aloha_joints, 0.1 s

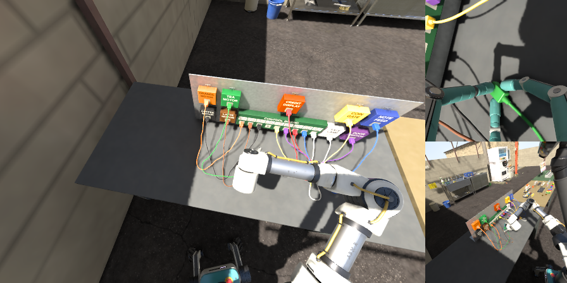R joints 141 50 -104 119 -115 102 106, 665 -287 15, 52 -48 -71, -52 48 -71, 14, tips 0 -10 200, 13 6 200, -14 7 199. Torso joints 80. Base. Camera 407 -18 745, 45 -8 -89, -18 -98 0
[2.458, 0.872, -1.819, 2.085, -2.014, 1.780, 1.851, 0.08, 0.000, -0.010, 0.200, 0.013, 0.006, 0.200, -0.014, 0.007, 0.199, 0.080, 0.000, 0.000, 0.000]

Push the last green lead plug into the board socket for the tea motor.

[2.457, 0.872, -1.819, 2.084, -2.013, 1.778, 1.849, 0.00, 0.000, 0.001, 0.195, -0.002, -0.002, 0.193, 0.001, 0.000, 0.193, 0.080, 0.000, 0.000, 0.000]
